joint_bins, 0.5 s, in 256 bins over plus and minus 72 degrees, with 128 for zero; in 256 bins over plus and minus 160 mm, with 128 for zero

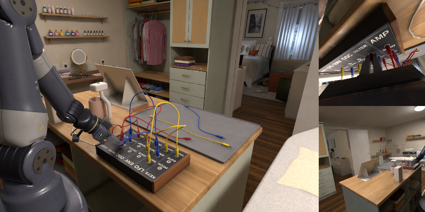R joints -29 12 137 -92 31 133, 371 40 67, 64 -24 -73, 36 93 1, 10. Torso joints 459. Base. Camera -20 -544 470, 69 64 -34, 68 -74 -1

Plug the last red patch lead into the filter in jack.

128 128 128 127 128 129 53 128 128 128 128
